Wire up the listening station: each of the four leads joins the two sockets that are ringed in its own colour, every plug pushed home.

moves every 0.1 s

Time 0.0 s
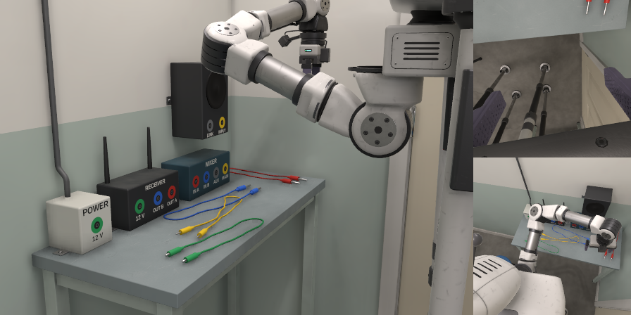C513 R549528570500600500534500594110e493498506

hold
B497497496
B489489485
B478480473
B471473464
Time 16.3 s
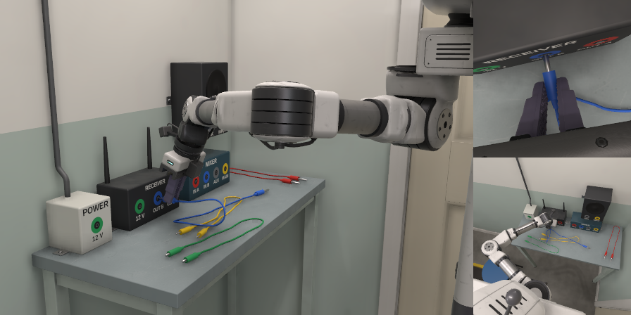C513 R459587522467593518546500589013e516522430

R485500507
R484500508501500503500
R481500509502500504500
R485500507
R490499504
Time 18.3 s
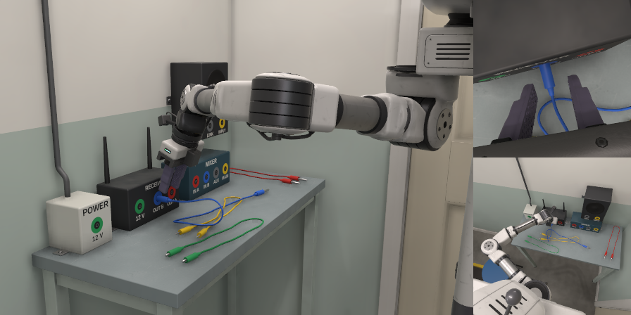C513 R460579524467592520552500585036e516519431

R530484512500523500500e507497491
R531491517500527500500e503502496
R531496520500528500500e500505499
R530499522500527500500e497507502
R529500524500527500500e493509508
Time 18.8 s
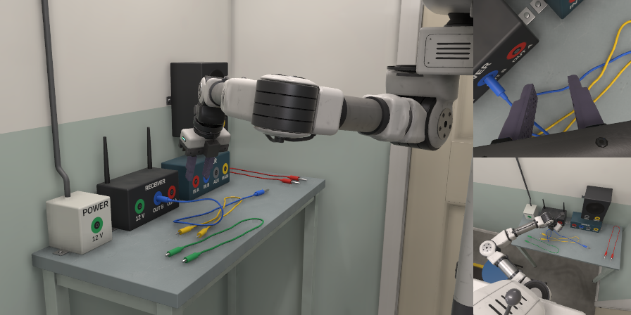C513 R476576534480592533586500550036e517520429

R528501525500527500500e491510511
R528502525500527499500e490509513
R528503525500527499500e489509515
R527503525500528500500e488510517
R526503526500528500500e487509520
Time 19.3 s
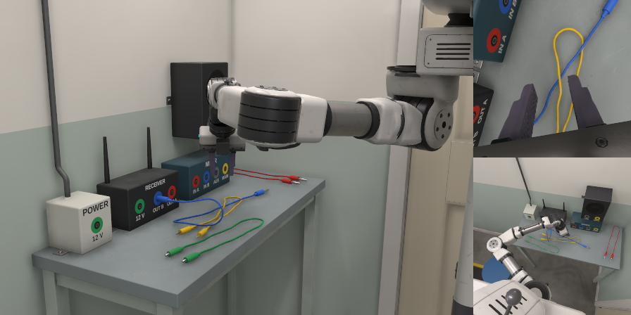C513 R491577548499592538600500501036e512525436

R526504526500527500500
R526504526500527500500
R526505526500527500500
R525506526500527500500e487507531
R524508526500526500500
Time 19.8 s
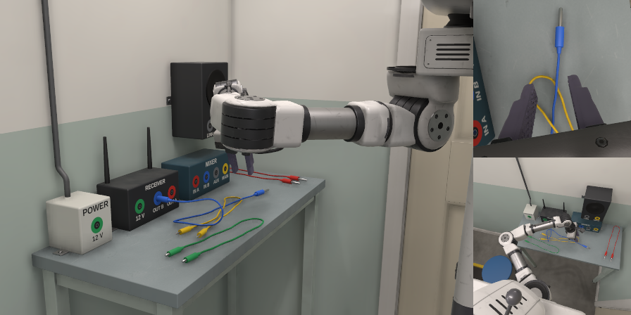C513 R505579562518593533588500452036e504530451

R523511524500523500500
R517510518500516500500
R508505508500508500500
hold
hold
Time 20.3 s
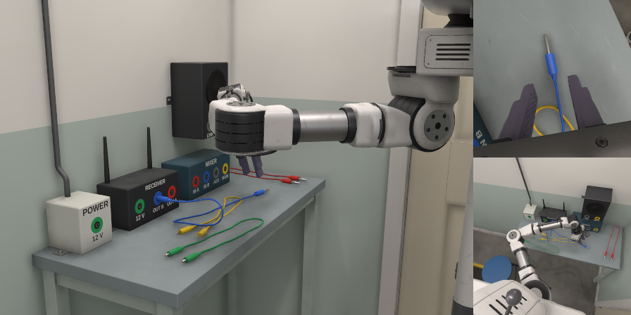C513 R511583568524593529576500435036e501533461

hold
hold
R503515505500499500490
R507529510e498511509
R508531510e499512508
R507524508501500500500e499510507
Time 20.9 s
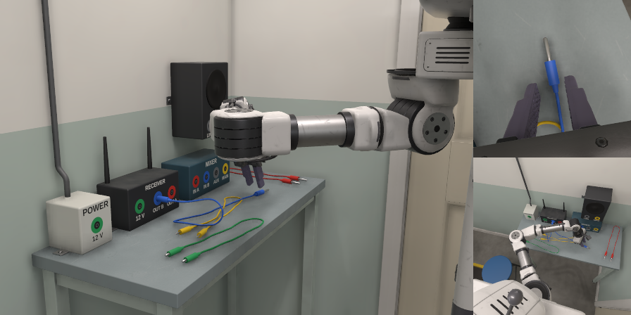C513 R513592571524593529577500436026e501537464

R505517506e500509503
R504513504e500509504
R501507503e500503503
R501504501
hold
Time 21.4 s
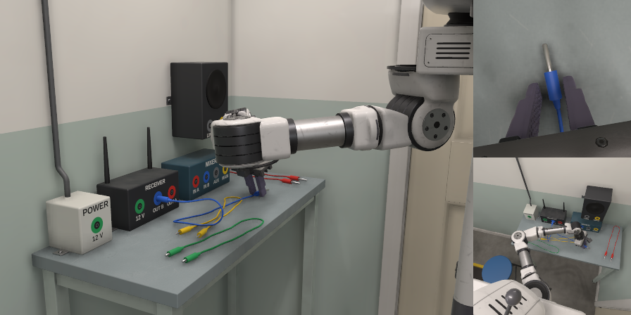C513 R515598573524592530577501436026e501540465

R500500500500500500474
hold
hold
hold
hold
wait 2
